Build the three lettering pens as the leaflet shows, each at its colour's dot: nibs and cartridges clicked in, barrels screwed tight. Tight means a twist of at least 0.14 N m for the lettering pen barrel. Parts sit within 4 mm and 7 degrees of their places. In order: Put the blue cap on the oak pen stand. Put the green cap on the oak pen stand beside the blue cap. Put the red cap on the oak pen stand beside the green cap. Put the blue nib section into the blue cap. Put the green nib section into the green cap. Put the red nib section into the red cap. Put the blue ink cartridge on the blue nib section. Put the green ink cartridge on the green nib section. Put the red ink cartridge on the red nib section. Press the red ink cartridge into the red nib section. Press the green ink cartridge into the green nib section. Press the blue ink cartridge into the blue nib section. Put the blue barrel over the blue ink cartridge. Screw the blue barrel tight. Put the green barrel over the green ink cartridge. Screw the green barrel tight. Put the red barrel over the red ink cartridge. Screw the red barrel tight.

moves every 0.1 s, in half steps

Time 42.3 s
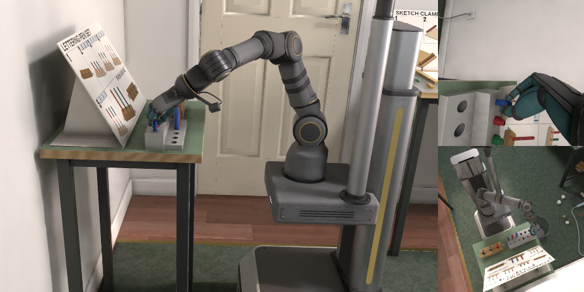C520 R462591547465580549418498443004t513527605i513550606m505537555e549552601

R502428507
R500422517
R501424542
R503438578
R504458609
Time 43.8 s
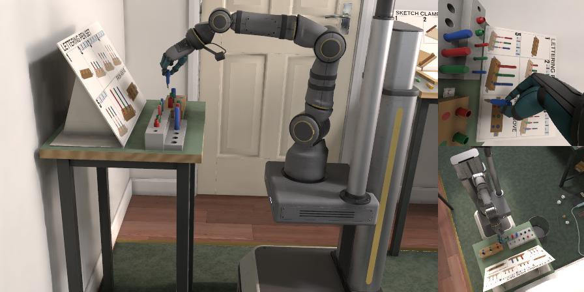C520 R465573607465581547417497444004t513527605i513550606m505537555e579548597

R505504637
R505510634
R505520631
R504534612499500499500
R505546582
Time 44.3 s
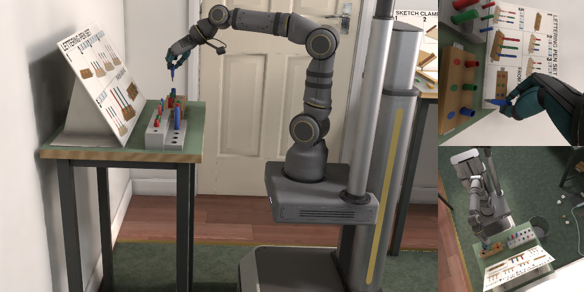C520 R467575634466582547418498443004t513527605i513550606m505537555e575547602

R503546547
R501532523
hold
hold
hold
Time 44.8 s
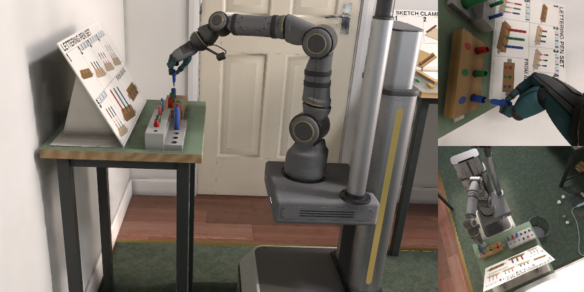C520 R467581640466582546418498443004t513527605i513550606m505537555e574547604

hold
hold
R499502499
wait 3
R497506500502500504500
R497510500503500508500
